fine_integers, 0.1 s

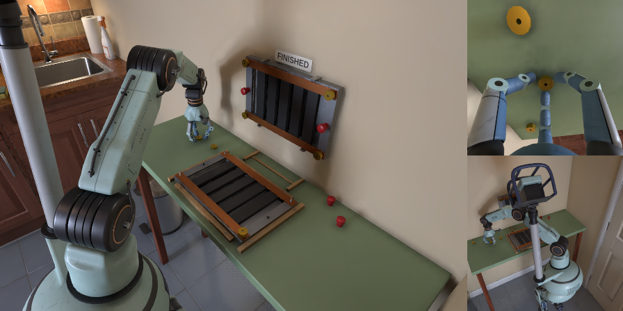R 462 393 21, 0 1 -100, -74 67 0, 36, tips 0 -26 146, 23 13 147, -23 13 147. Base. Camera -67 -503 677, 50 63 -59, 78 -63 -2
46213,39304,2055,-12658,28718,85,3630,0,-2610,14630,2273,1311,14677,-2259,1310,14670,0,0,0

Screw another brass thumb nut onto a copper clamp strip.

46224,39317,1757,-12656,28710,87,3644,0,-2618,14629,2260,1311,14682,-2234,1364,14704,8,2,1
